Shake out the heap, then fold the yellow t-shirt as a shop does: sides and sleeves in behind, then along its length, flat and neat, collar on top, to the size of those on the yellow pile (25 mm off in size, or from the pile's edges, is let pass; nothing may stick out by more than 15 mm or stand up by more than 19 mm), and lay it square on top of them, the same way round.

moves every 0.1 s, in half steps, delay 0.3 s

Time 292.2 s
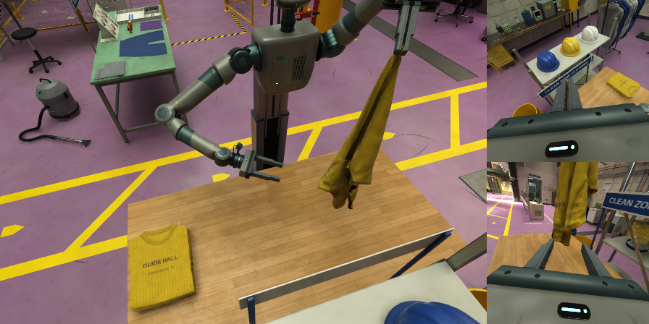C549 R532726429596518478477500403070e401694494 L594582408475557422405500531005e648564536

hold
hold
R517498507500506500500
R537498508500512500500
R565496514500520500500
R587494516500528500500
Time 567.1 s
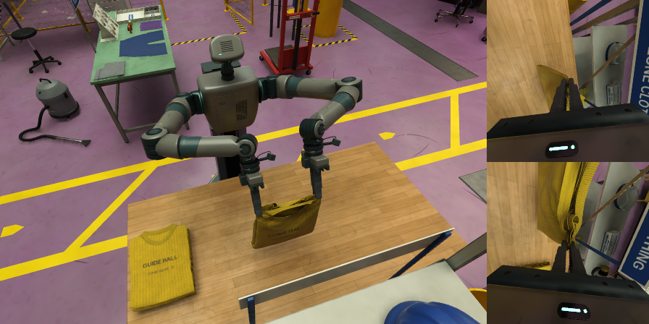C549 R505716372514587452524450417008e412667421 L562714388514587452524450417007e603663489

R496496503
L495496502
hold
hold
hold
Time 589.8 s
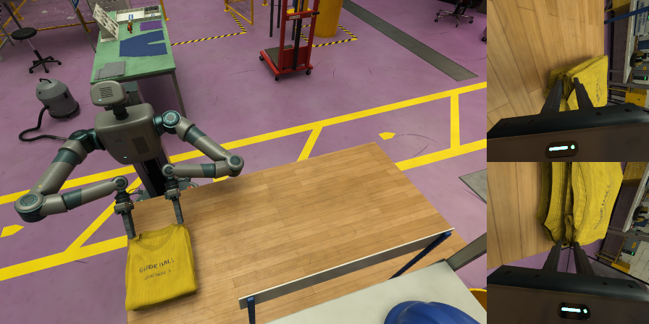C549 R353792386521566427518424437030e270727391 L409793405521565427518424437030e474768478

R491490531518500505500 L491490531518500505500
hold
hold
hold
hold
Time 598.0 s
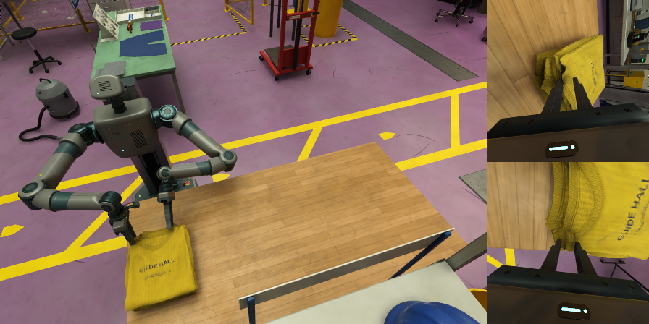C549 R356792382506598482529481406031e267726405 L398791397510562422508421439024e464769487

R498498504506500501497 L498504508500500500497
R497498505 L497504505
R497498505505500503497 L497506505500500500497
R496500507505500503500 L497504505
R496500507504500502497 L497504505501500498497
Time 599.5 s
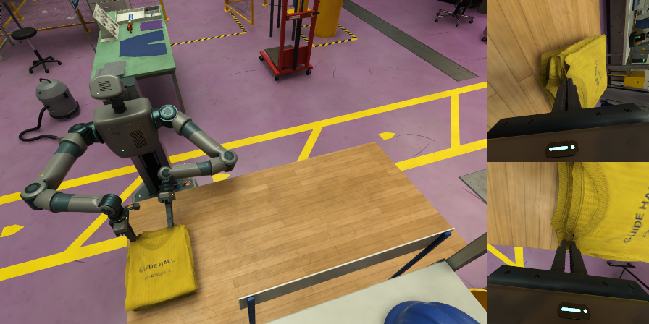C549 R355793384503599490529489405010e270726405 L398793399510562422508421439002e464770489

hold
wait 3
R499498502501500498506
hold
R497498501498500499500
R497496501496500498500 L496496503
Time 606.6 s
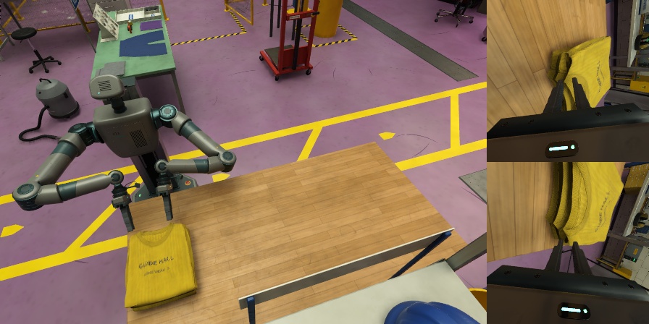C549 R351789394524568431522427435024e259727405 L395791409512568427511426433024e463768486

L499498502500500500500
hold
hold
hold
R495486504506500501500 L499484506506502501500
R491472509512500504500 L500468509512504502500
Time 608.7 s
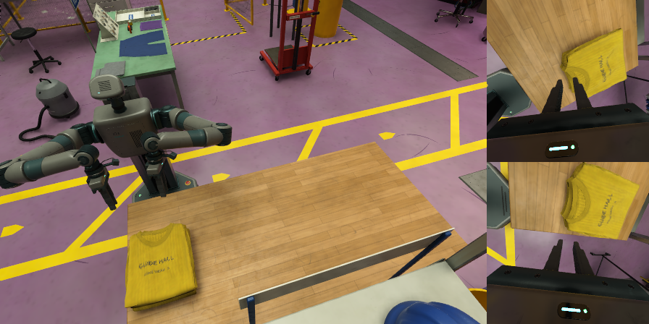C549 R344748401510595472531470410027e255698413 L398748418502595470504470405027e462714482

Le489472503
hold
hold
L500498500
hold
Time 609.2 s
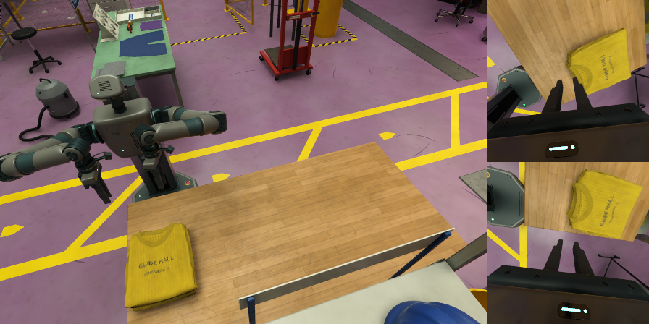C549 R343734402506598484532482407027e258690416 L399734420501598482503482402027e458697485

B501500500
B507502500
B519504500
R501500498 B532507500
L504504493502500501500 B541508500
B543509499
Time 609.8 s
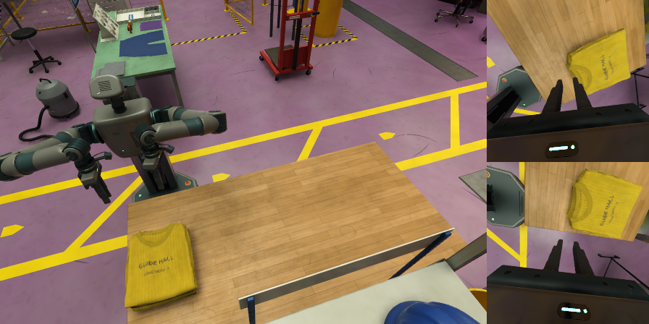C549 R344734402506598483532482407027e258690415 L400734419501598482503482402027e458697484

B539508499
B529506500
B515503500
hold
hold
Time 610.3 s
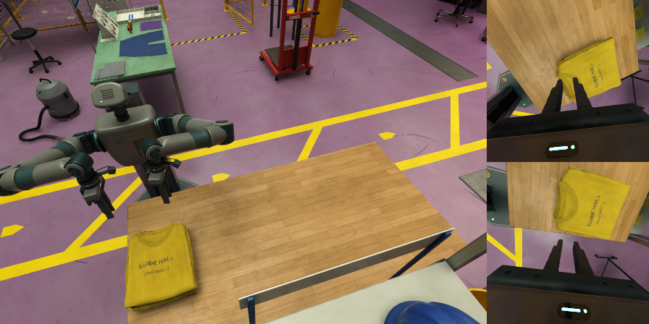C549 R354735383506599484532483407027e268690398 L410735400500599483503483401027e468697466

hold
hold
hold
hold
hold
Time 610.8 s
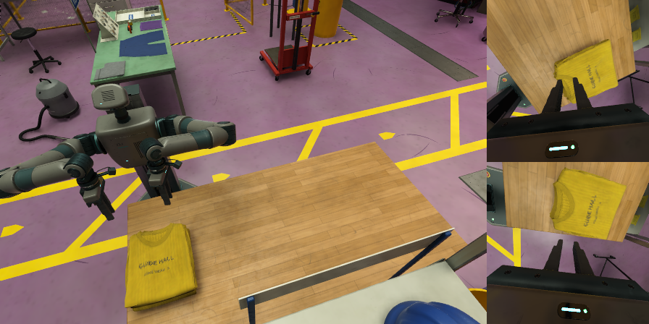C549 R354733382506598483532482407027e269690395 L411733399501598482503482402027e469697463

hold
hold
hold
R498502499500500500527 L500500500500500500527
R497512494502500501500 L505512496502498501500e498498499
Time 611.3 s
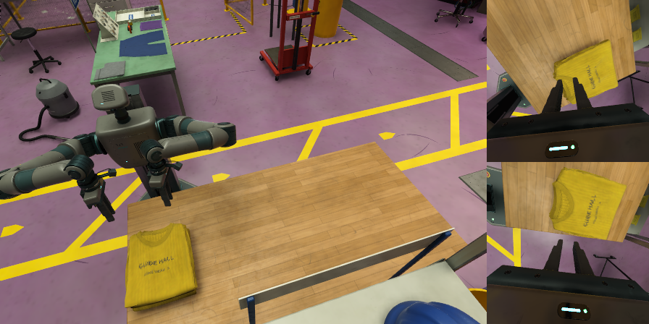C549 R355734381506598483532482407027e269690395 L411734398501598483503483402027e469697463

R492526485504500502500 L512526490504494500500e502494505
R489546469506502501500 L524546481506490501500e505506503
R486564457508502502500 L533564472508488502500
R484578449510502503500 L538576466509486500500
R485584447510502503500 L540582462511484501500
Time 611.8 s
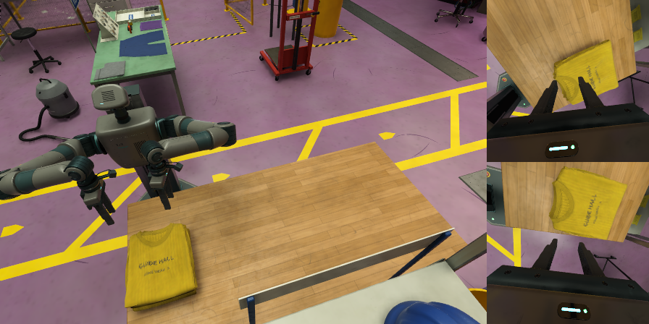C549 R355735380506599484532483407054e269691394 L412735397501599483504483401054e470697463

R483584446510502503500 L542584463511484501500
R483582446510504503500 L541584465511484501500
R481582445509504505500 L541584465511484501500
R483582446509502505500 L541584465511484501500
R483584446510502503500 L540584462509484500500
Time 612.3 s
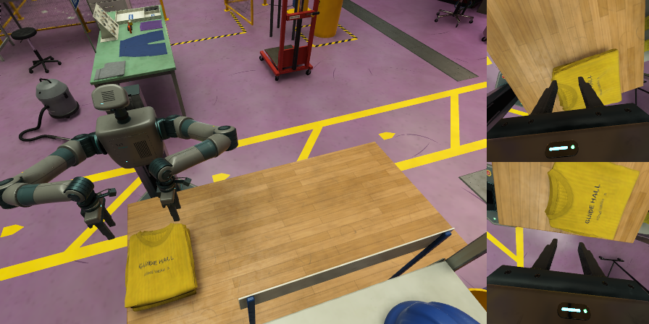C549 R352750370504599490531490405054e268701390 L419749391501600490513490401054e471702461

R483586446510502503500 L539584464509484500500
R486588452508502502500 L534586466506486501500
R490590459 L526590471506490501500
R497594467 L518594473
R502596474e514548489 L512596477
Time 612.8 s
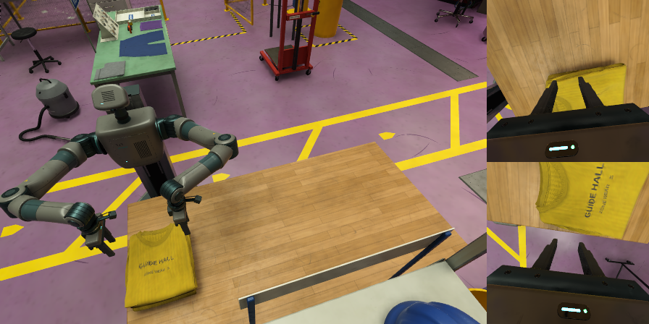C549 R349764361501600497530497405054e268712387 L426765384500600497523497403054e470712457

R504598479e514548491 L507598481
R504598484500500500500e514554491 L506598485
R503586490e510548494 L505586491
R502568496e507544495 L500568496
R500542500e506528497 L498542499
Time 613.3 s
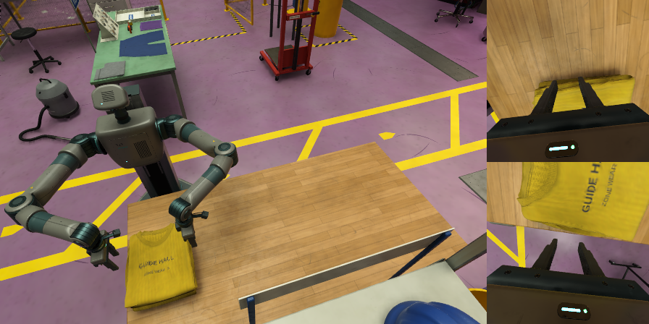C549 R348783353500600500529500404054e270721385 L431783378500600501528501404054e470721453

hold
hold
hold
R499500502
hold
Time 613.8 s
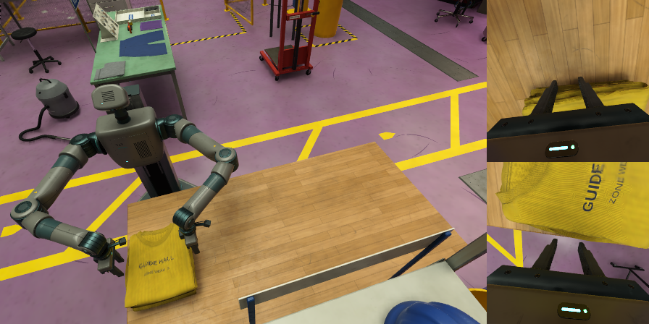C549 R349797351500600500529500404054e270728384 L431797376500600501528501404054e470728452

hold
R503498504 L497498501
R507498504 L495498502
R512498506 L493498501
R512498506 L493498501
R514498507 L491498500
R514498507 L491498500
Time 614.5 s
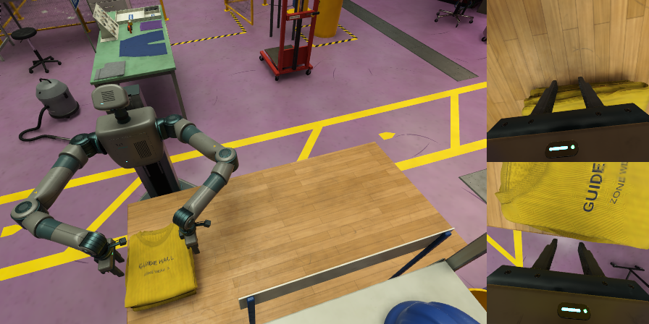C549 R349798351500600500529500404054e270729384 L431798376500600500528500404054e470728452

R514498507 L491498500
R512498506 L491498500
R512498506 L491496500
R512498506 L491496500498498499500
R514498507 L491496500
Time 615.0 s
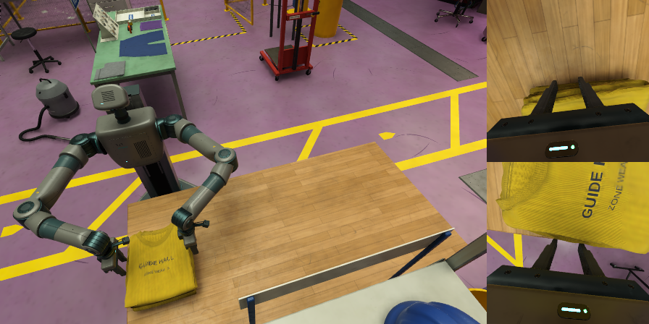C549 R352798352500600500529500404054e273729384 L430798376500600500528500404054e469728451

R515498506 L492498498
R515498506 L494498499
R515498506 L494498499
R512498506500502500500 L493498501
R512498506 L491498500
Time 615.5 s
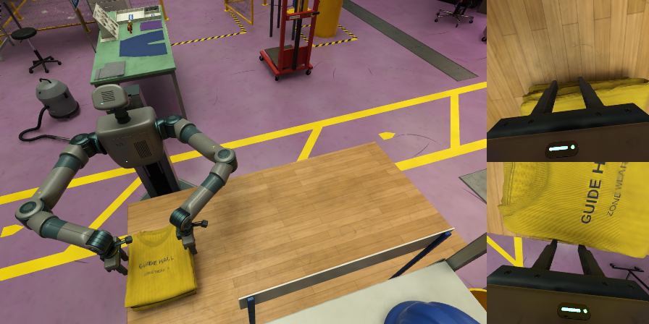C549 R355798353500600500529500404054e275729384 L428798375500600500529500404054e469728451

hold
hold
hold
R501498503
hold
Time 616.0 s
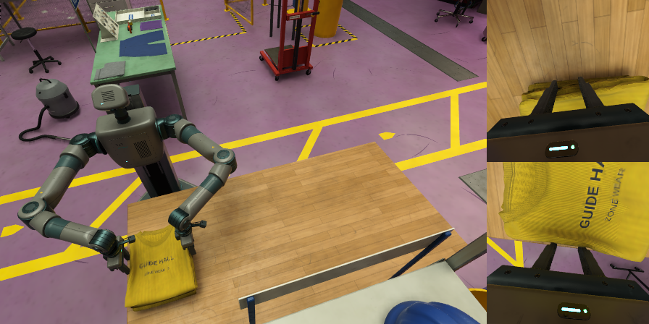C549 R358798354500600500528500404054e278729383 L427798375500600500529500404054e468728450

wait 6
R489498499 L506498505
R481498497 L514498507
R473498495498498499500 L522498509
R470498493 L526496511500502500500
R470498493 L526496511
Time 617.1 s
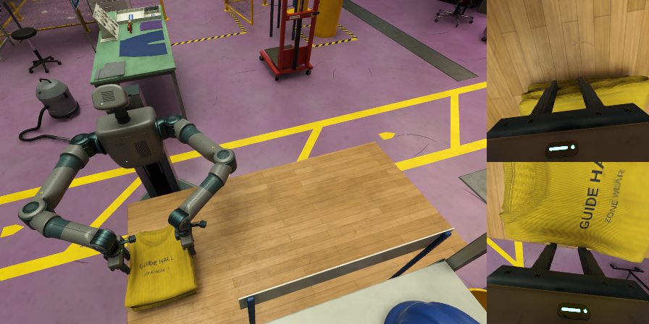C549 R358798354500600500528500404054e278729384 L427798375500600500529500404054e468728450

R470498493 L524498510
L519498507
R486498497
hold
hold
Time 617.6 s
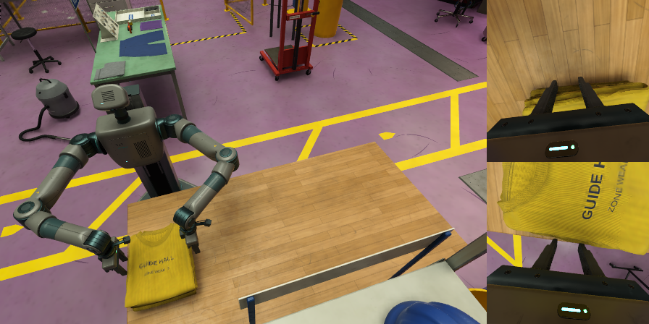C549 R352798352500600499529499404054e273729384 L432798377500600500528500404054e471728453

hold
hold
R498498490500500500496 L500498491500500500496
R499498477 L503498477
R498498456 L504498457
R499498441 L508498441
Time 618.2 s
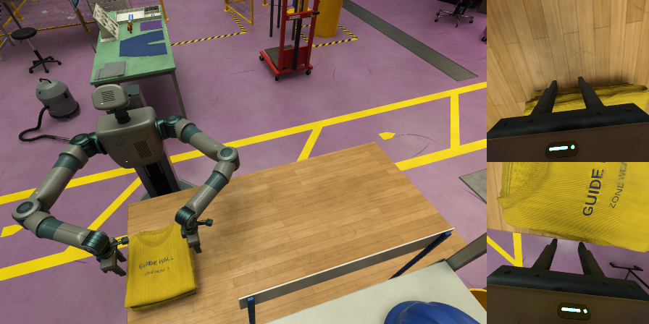C549 R351798352500600500529499404054e272729384 L433798377500600500528500404054e471728454

R503498429 L513498432
R512498425500500500500 L515498427500500500500
R516496425 L518498426
R520496427 L520496427
R517496437 L519496438
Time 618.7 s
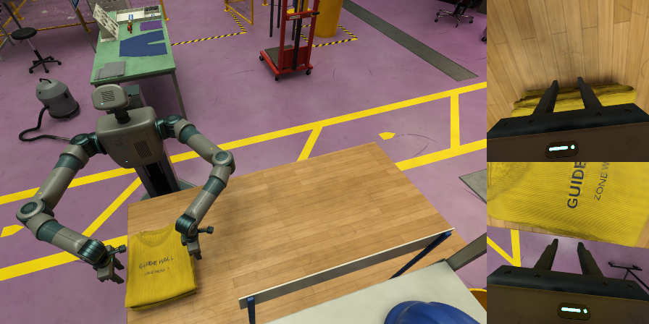C549 R352798342500600500529500404050e276729383 L435798367500600500528500404050e466729448

R514498451 L514496451
R509498469 L509498469
hold
hold
hold
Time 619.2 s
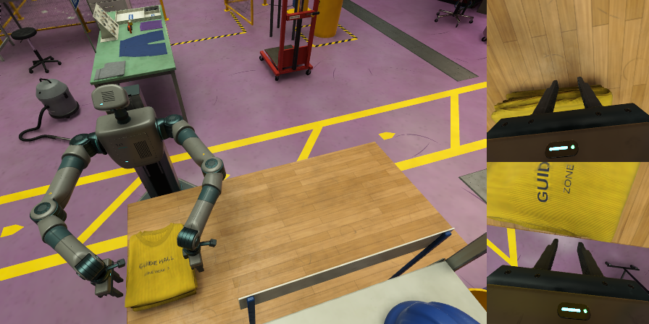C549 R355798329500600501529501404050e289730384 L439798354499600501528501404050e455730439

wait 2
R501498503 L496496503
R504498505 L493496501
R508498506 L489496499
R511498508 L487498500
R512498506 L487498500
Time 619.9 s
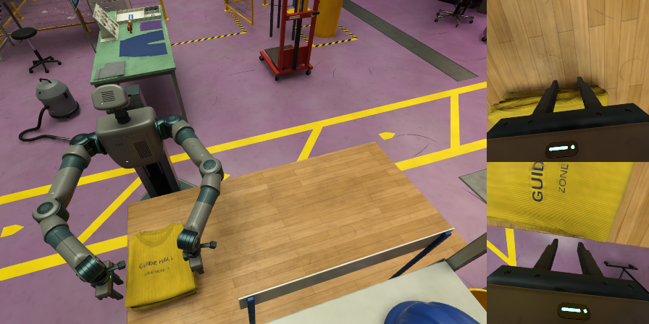C549 R356798327500600500529500404050e291730384 L439798353500600500528500404050e453730438

R512498506 L487498500
R512498506 L485498499
R512498506 L485498499
R512498506 L485498499
R512498506 L486498497
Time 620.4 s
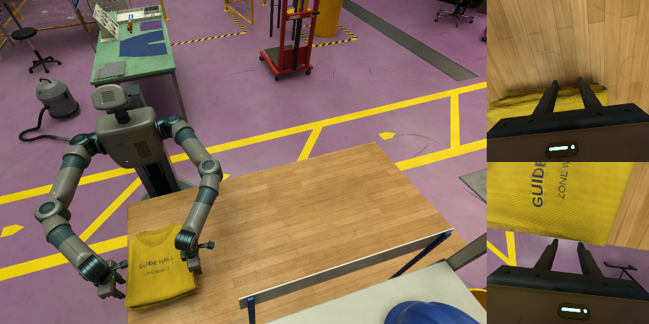C549 R358798328500600500529500404050e293730384 L437798352500600500528500404050e452730437

R511498508 L486498497
R511498508499502502500 L485496499
R511498508 L485496499
R512498506 L485496499498498499500
R512496506500500500500 L485498499
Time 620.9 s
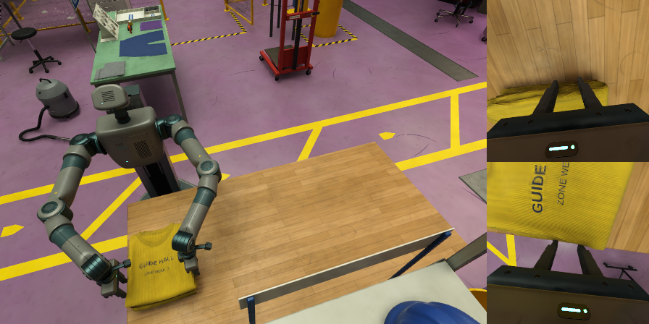C549 R361798329500600500529500404050e295731385 L434798351500600500528500404050e450730436

R512498506 L485498499
R514498507 L483498498
R512500506 L483498498
R511498506 L485498499
hold
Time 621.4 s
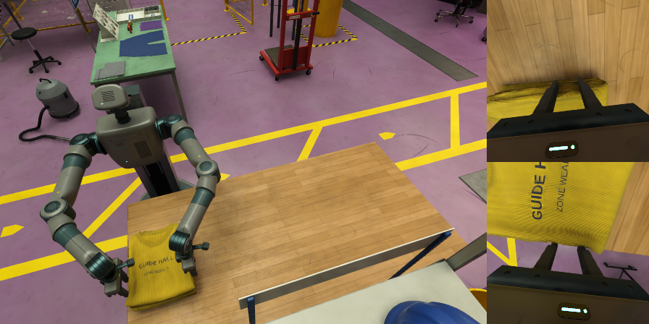C549 R363798330499600500528500404050e298730385 L432798351501600500529500404050e449730435

hold
hold
hold
R488498501 L504498505
R479498498 L512498506499500502500
R471498496 L522498509
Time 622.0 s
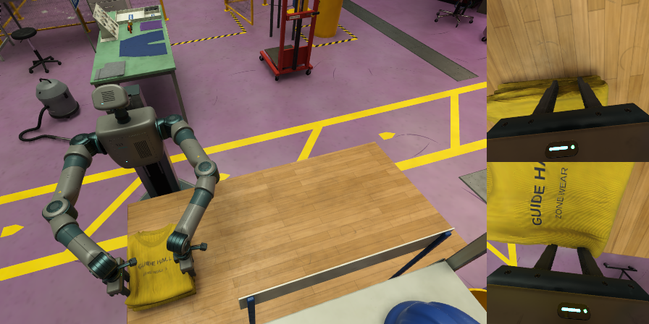C549 R365798330499600500528500404050e300730386 L431797350501600500529500404050e448730434

R469498495 L526498511
R470498493 L529498513
R470498493 L528498512
R468498492 L528498512
R471498496 L526498511502502501500
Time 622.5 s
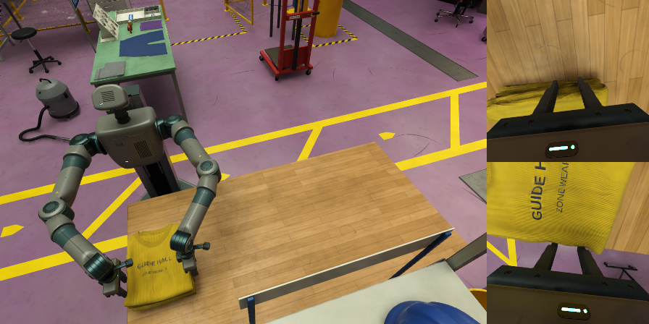C549 R361798329500600500528500404050e297730385 L434798351500600499529500404050e450730436

R477498497 L520498508
hold
L504498505500500500500
hold
hold
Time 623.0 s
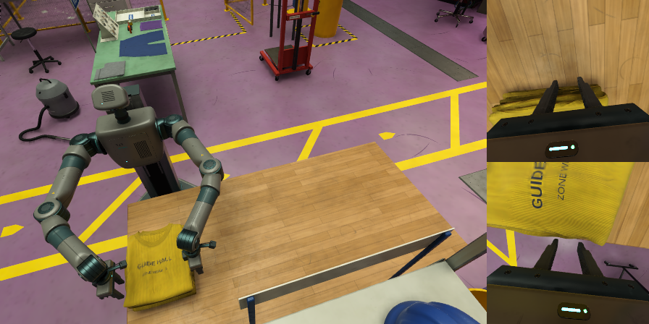C549 R356798328500600500528500404050e292730384 L439798353499600500528500404050e453730438

hold
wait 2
R497498501499502497540 L496498500500500500540
R497498501499504497540 L494498499500500500540
R496498500501506498540 L492498498500500500540
R496498500500508500536 L491498500499500497536
